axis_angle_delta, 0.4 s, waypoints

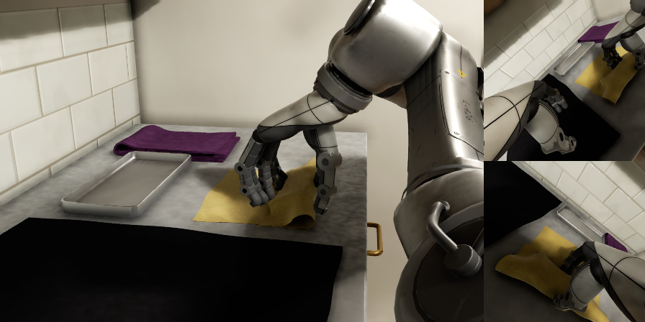R 531 -222 35, -9 0 -100, 100 1 -9, 49, tips 13 18 134, 25 84 135, 7 84 135, -11 81 132. L 505 8 101, 0 0 -100, -97 25 0, 59, tips 12 -13 134, 25 -88 136, 7 -89 135, -11 -90 131. Base. Camera 414 616 354, 24 -92 -32, -97 -24 -2

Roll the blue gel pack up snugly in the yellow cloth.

right position: 0.9 0.0 0.3; rotation: -0.01 1.00 0.00 18.2; gripper: 3.3; thumb: 0.1 1.5 -0.2; index: -0.1 -0.9 -0.1; middle: 0.0 -0.5 -0.1; ring: 0.0 -0.3 0.0
left position: 0.0 0.0 0.0; gripper: 5.9; thumb: 0.0 0.0 0.0; index: 0.0 0.0 0.0; middle: 0.0 0.0 0.0; ring: 0.0 0.0 0.0
base: 0.0 0.0 0.0
